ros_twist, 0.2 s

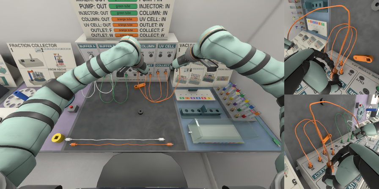R 543 -184 1098, 71 -28 -65, 0 92 -40, 4, tips 15 27 91, 15 49 91, 6 38 52. L 544 17 1071, 71 31 -64, -1 90 43, 4, tips 16 -25 91, 19 -46 92, 6 -38 53. Base. Head 0 46. Camera 125 -1 1390, 62 0 -78, 0 -100 0

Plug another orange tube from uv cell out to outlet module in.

right_twist: {linear: {x: 0.001, y: 0.003, z: 0.001}, angular: {x: 0.00, y: 0.00, z: 0.00}}
right_gripper: {position: 0.000}
right_thumb: {thumb_x: 0.000, thumb_y: 0.000, thumb_z: 0.000}
right_index: {index_x: 0.000, index_y: 0.000, index_z: 0.000}
right_middle: {middle_x: 0.000, middle_y: 0.000, middle_z: 0.000}
left_twist: {linear: {x: 0.001, y: -0.006, z: -0.039}, angular: {x: 0.07, y: -0.06, z: 0.00}}
left_gripper: {position: 0.000}
left_thumb: {thumb_x: 0.000, thumb_y: 0.000, thumb_z: 0.000}
left_index: {index_x: 0.000, index_y: 0.000, index_z: 0.000}
left_middle: {middle_x: 0.000, middle_y: 0.000, middle_z: 0.000}
cmd_vel: {linear: {x: 0.000, y: 0.000}, angular: {z: 0.00}}
head: {pan: 0.00, tilt: 0.00}
